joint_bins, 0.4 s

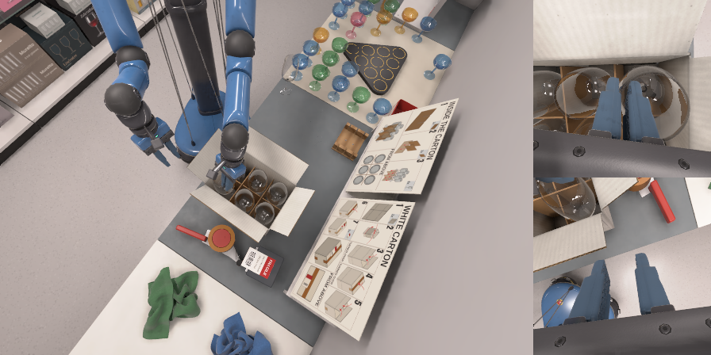R joints -5 30 97 10 -107 154, 639 -129 367, 32 19 -93, 58 -81 3, 30. L joints -14 44 53 9 -76 132, 727 24 261, 30 -22 -93, -85 -50 -16, 10. Torso joints 822. Base. Camera 994 37 1105, -30 14 -94, 23 97 7

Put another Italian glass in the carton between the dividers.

128 128 129 128 128 128 81 128 132 87 130 164 122 0 128 128 128 128
